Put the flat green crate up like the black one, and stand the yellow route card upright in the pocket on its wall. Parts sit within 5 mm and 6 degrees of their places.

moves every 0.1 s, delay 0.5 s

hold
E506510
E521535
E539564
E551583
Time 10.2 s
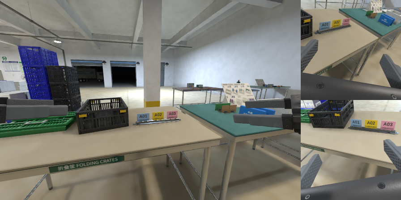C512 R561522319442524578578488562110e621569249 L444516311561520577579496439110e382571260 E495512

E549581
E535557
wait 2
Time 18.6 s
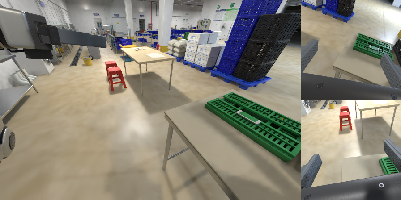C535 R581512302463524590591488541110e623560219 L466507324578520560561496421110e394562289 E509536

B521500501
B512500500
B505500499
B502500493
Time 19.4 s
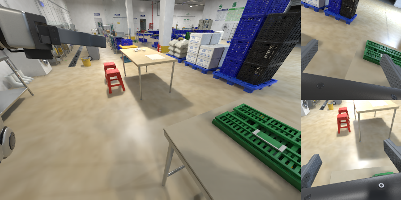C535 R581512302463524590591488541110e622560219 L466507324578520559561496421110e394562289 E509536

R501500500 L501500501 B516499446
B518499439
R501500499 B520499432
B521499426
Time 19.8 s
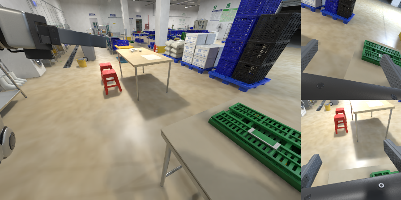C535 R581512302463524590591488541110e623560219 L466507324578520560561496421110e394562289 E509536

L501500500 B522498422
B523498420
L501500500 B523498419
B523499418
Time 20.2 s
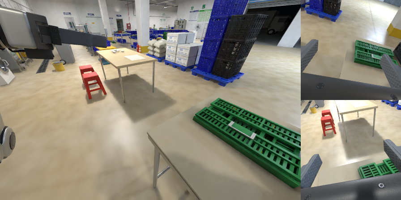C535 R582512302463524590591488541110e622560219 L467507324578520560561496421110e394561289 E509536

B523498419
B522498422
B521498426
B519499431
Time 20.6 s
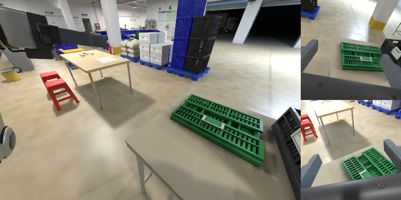C535 R582512302463524590591488541110e622560219 L467507324578520559561496421110e394561289 E509536

B518499437
B516499444
B514500452
R499500500 L499500499 B511500461
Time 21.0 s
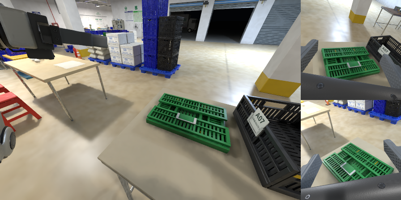C535 R582512302463524590591488541110e622560219 L467507324578520559561496421110e394561289 E509536

B508500471
B505500481
hold
R499499501 L498500500
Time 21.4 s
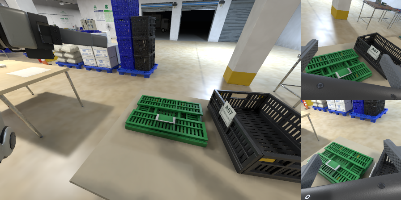C535 R582512302463524590591488541110e622560219 L467507324578520560561496421110e394561289 E509536

hold
R500500500 L500500500
hold
hold
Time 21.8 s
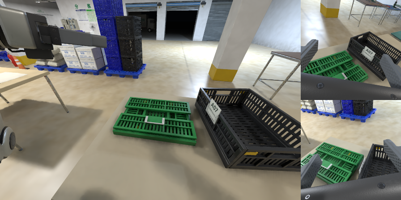C535 R582512302463524590591488541110e622560219 L467507324578520560561496421110e394561289 E509536

hold
R492510508499500500460 L502508505497499501460
R484521518498501501460 L503516510493498502460
R477530526496501501460 L504523515490497503460
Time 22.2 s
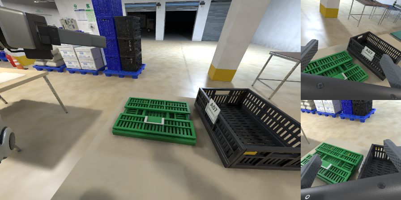C535 R581512302463524590591488541110e623560219 L466507324578520560561496421110e394562289 E509536

R474533528496501501460 L505525516488496503460
R477529524497500501460 L505522514490497503460
R482522519498500500469 L503517511492498502470
R485519516498501500500e507468499 L503514509494498502500
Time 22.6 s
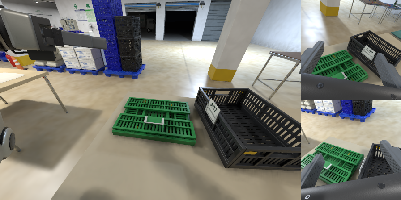C535 R579515304463525589591489541084e622560219 L467509325577523560562494422075e394562289 E509536

R486519516497501501500e506478505 L503514508494498502500
R485522518496501502500e498509526 L503516510493497502500
R482524521495501502500 L504518512491497502500
R478528524492501501500 L505520513490497503500
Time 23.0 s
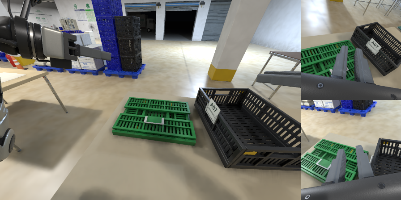C535 R570527315463529588591492540005e624554218 L469519331573535559566486426000e394562289 E509536

R475530526488502502500 L505524514489497503500
R475530526484504503500 L506527516488497503500
R478527522482504504500 L506528517488496503500
R482521516481504504500 L506528517488496504500
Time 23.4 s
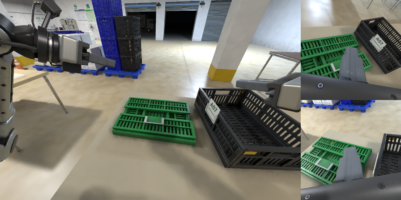C535 R563536323464532588592496539000e626548223 L470525335570543557569480430000e395562290 E509536

R486516512481504504500 L507529516488496504500
R488512510481504504500 L507530517487496504500
R489511509482504504500 L508531517487496503500
R489512508482504504500 L509531516488496503500
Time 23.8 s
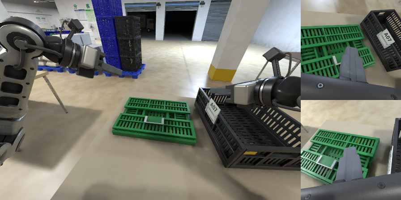C535 R553548333466547581593506536000e618561245 L473535342565555552573472438000e397562292 E509536

R488514508481504504500 L510532516488496504500
R487515509481504504500 L511533516488496504500e519506509
R485517511481504504500 L512533515489497504500e520507508
R483521511482503504500 L512533513490497503500
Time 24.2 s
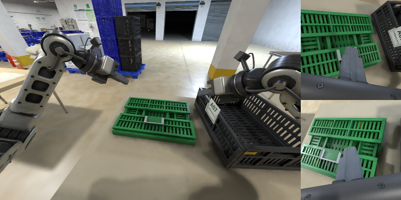C535 R547555339467566568594521526000e610562261 L476548349559568544578466448000e402562296 E509536

R480525512482503503500 L513532512491497503500
R478529513481503503500 L514533512492497503500
R474533515481503503500 L516532511493498503500
R472537517482503503500 L516532510494498502500
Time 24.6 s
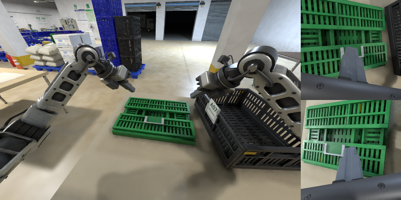C535 R542561343465580549594532513000e602560271 L481562356553578534583462459000e409564299 E509536

R471539517483503502500 L516532509494498502500
R473538517484502502500 L515531509494498502500
R477531514487502502500 L513525508495498502500
R484522510491502501500 L509517505497498502500
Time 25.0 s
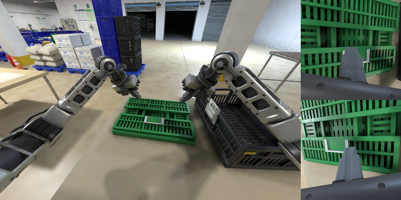C535 R533573348463589527592539499000e591559280 L486576361547584525586461467000e417567302 E509536

R492511504 L504508502
L501502501500500500500
L500500500
R501500501500500500500
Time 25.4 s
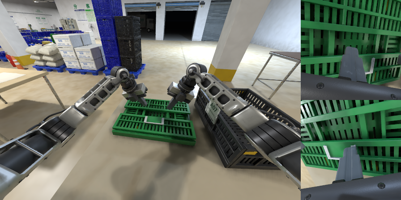C535 R521589355460591505590541486000e575558289 L493590365544588518588461473000e424569304 E509536

hold
hold
hold
Re504495501
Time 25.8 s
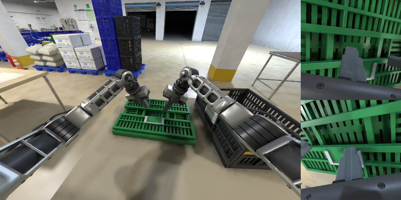C535 R518593357459591500590540482000e567556291 L495593366543589517589462475000e428569305 E509536

Re508491501
Re509487502
Re508487502
Re507488501
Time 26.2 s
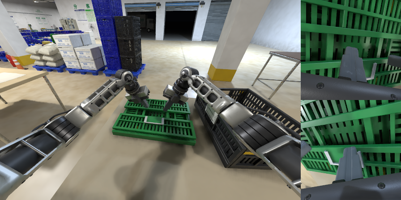C535 R518593357459591500590540482000e567556291 L495593366543589517589462475000e427569304 E509536

hold
hold
hold
R498507501500500501500 L501507501
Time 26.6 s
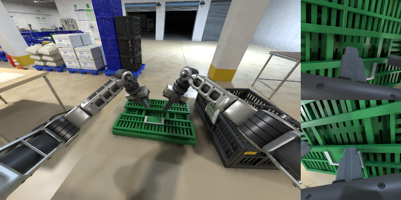C535 R518593357459591500590540482000e570553292 L495593366543589517589462475000e427569304 E509536

R497514501 L502514502
R496520501 L503520503
R496521502 L503521503
R496521501 L503521503
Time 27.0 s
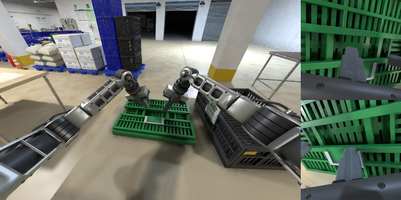C535 R518593357459591500590540482000e571550292 L495593366543589517589462475000e427569304 E509536

R497519500 L503520502
R498517501 L503517502
R497515500 L503514502
R497509498 L502509504
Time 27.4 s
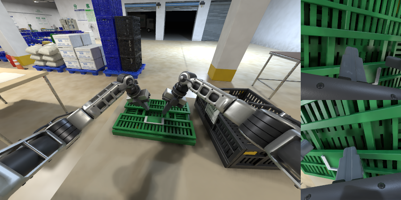C535 R517599358459591500589541482000e570552292 L496599366543589517589462475000e428570304 E509536

R498504495 L502504505
R500501494 L501501506
R500499494 L501499505
R500493496 L501493504
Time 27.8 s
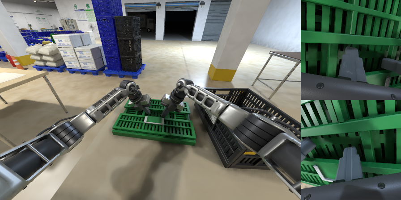C535 R516607358459591500590541482000e567555292 L497607367543589517589462475000e430573303 E509536

R499487497 L501486503
R499481495 L500479506502500500500
R498477493501499500500 L500476508505500500500e501494504
R498473489504499500500 L501472513508499499500
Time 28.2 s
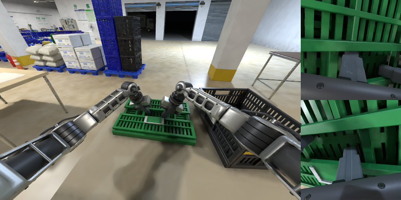C535 R515608356459591501590541482000e568557291 L498609370543589517589462475000e431573303 E509536

R498471486506500499500 L502471517509499499500
R497470480508500499500 L503470522511499500500
R496470475510500498500 L504471527512499500500
R495474469512499498500 L505475531511499500500
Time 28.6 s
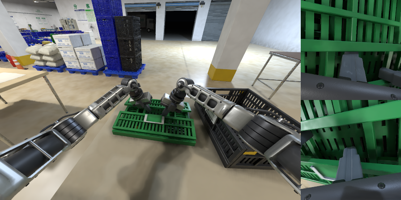C535 R515602355459591502590541482000e571556291 L498603370543589517589462474000e432571305 E509536

R495479467512499497500 L505481533510499500500
R495486468511500497500 L505488531508499500500
R495492473509500498500 L504494526506499500500
R496496480506500499500 L503497518
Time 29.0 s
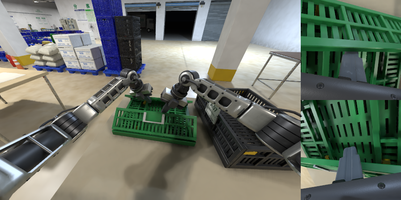C535 R514590349460591511590541487000e580553288 L499591378543585530589466470000e433567307 E509536

R499499488503500499500 L501500510
R503504502500500497500 L496504497498499503500
R508510515497501494500 L492508484494498506500
R511514526496502491500 L488512474491497509500
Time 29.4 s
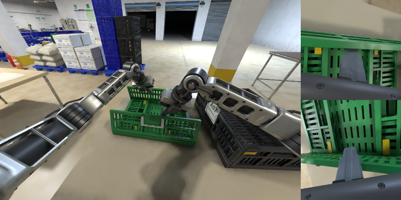C535 R512582336464589527592539494000e590552284 L501584391543580541589470467000e439560310 E509536

R513516530495502490500 L485515469490496511500
R515517532495503489500 L484516467490496512500
R516517532495503489500 L484516466489496512500e493508496
R515517532496503489500 L485515465489497511500e495508497
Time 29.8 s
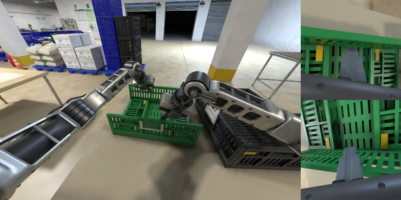C535 R512583333467590530593536495000e592552283 L501584393540582542590472468000e442557312 E509536

R514516531496502489500 L485514467489497511500e496507497
R512513526496502491500 L487512472490497510500
R509510520497502493500 L490509479493497508500
R506505511 L495505488496499504500
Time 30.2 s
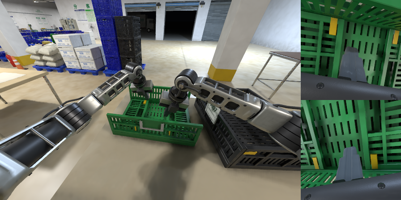C535 R518589346482595524597521489000e585550287 L495590380524592531596483476000e437560310 E509536

hold
hold
hold
R499506500500500499526 L501505500500500500526
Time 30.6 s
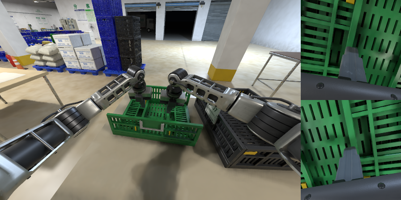C535 R524596358497598518599506485000e573547292 L489596368509598519598495482000e435563309 E509536

R498511499500501499500 L502510499
R498514499 L503514499
R499514500501501500500 L502514500500501500500
R499516500 L501516500
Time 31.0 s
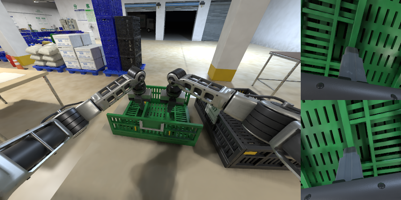C535 R525596359499598517599504484000e570546293 L488597366506598517598497483000e435563309 E509536

R499518499 L501517500
R500518500 L500518500
R501517500 L500517500
R500512500 L499512500
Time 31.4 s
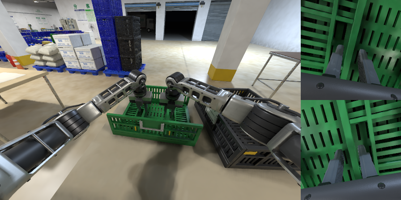C535 R524601359500598517599503483026e569548293 L489601365506598516598497483026e435565308 E509536

R501506500 L499506500
R504502500 L496502500
R507501499 L494500501
R507496499 L495495501
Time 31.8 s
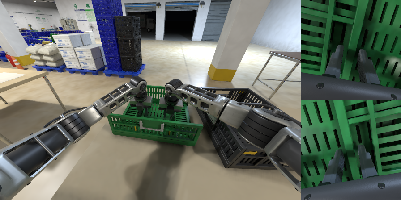C535 R524608359500598518598503483026e569551292 L489608365506598516598497482026e435567307 E509536

R505490500 L496489501
R504482500 L495481502
R506476499 L493475502
R511471499501500499500 L489470503
